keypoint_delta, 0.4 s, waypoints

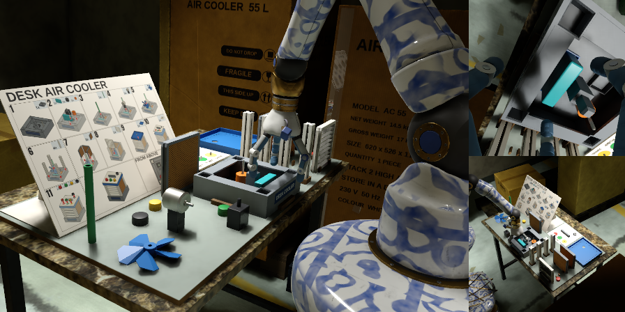R 121 342 933, -3 100 0, -86 -3 52, 108, tips 0 -61 147, 53 31 147, -54 31 146. Base. Camera 437, 2 32 95, 100 -6 0

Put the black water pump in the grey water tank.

R492482487485499509516501490t500510500i492495500m510494501 B500500500
